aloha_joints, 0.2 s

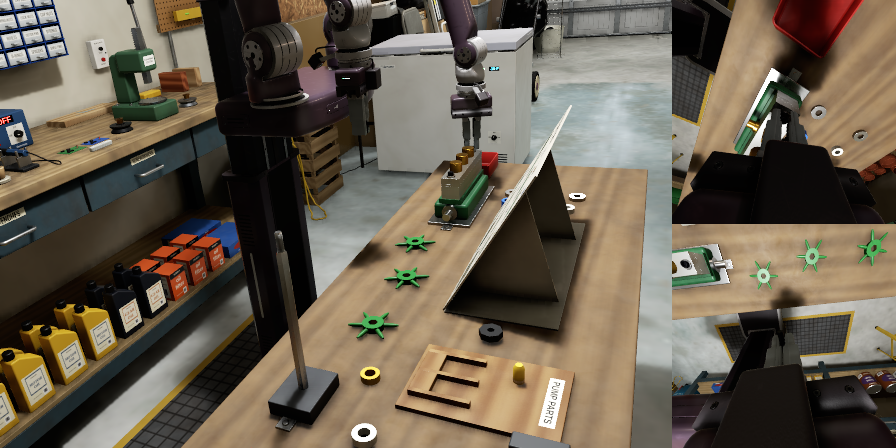R joints 16 -14 36 126 0 32 -20, 279 -249 1078, 0 0 -100, 8 -100 0, 5. L joints -10 28 37 98 -1 17 121, 400 131 931, 0 0 -100, 94 35 0, 12. Torso joints 803. Base. Camera 772 -1285 1385, -44 80 -40, 89 44 -11
[-0.171, 0.481, 0.650, 1.711, -0.010, 0.302, 2.104, 0.13, 0.271, -0.237, 0.628, 2.198, 0.002, 0.556, -0.350, 0.06, 0.803, 0.000, 0.000, 0.000]

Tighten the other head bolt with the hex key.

[-0.175, 0.482, 0.650, 1.714, -0.016, 0.298, 1.599, 0.00, 0.272, -0.237, 0.627, 2.198, 0.003, 0.557, -0.352, 0.00, 0.803, 0.000, 0.000, 0.000]
